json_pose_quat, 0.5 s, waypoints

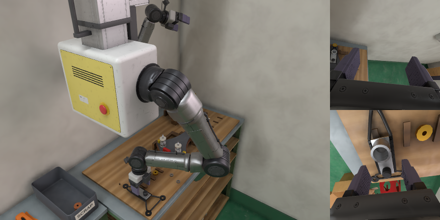R 48 -59 86, 0 0 -100, 100 1 0, 64. L 624 128 691, 82 -42 -39, -20 -85 49, 94. Base. Camera -518 -653 972, 68 53 -51, 61 -79 -1
{"right": {"position": [0.048, -0.059, 0.086], "rotation": [0.000, 0.703, 0.711, 0.001], "gripper": 0.064}, "left": {"position": [0.624, 0.128, 0.691], "rotation": [0.274, 0.832, 0.037, 0.481], "gripper": 0.094}, "base": [0.000, 0.000, 0.000]}

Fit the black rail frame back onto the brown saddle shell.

{"right": {"position": [0.048, -0.058, 0.041]}}
